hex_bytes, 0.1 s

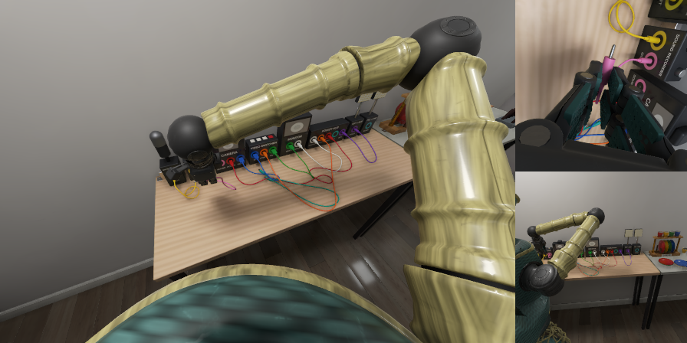R -158 407 368, -13 92 38, -25 -40 88, 11. Base. Head 5 46. Camera 1415, 0 72 70, 100 0 0

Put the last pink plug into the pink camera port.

7BC89E84C7A27309A3FFF800800800800800
